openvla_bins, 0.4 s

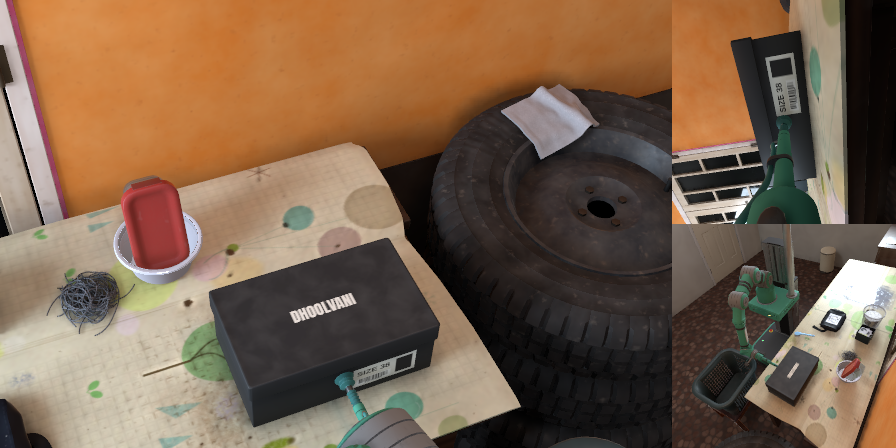R 13 243 1523, -39 -70 61, -3 67 75, 0. Camera 1356, 3 -66 -75

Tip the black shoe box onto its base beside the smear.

128 128 129 128 128 128 255
